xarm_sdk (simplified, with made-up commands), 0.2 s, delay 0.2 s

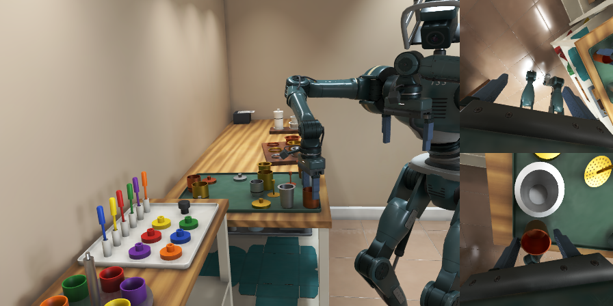R 480 -135 53, 1 0 -100, -36 -93 -1, 68. L 391 143 252, 0 0 -100, 0 -100 0, 110. Base. Camera 1340 806 536, -50 -83 -26, -85 53 -7
right.set_servo_cartesian([480.2, -134.6, 52.6, -179.6, -0.4, -20.8])
right.set_gripper_position(527)
left.set_servo_cartesian([391.4, 143.0, 251.7, 180.0, 0.0, 0.0])
left.set_gripper_position(850)
base.move(0.0, 0.0, 0.0)

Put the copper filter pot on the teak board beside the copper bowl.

right.set_servo_cartesian([480.2, -134.6, 53.6, -179.6, -0.5, -20.9])
right.set_gripper_position(388)
base.move(0.2, -0.2, 0.0)
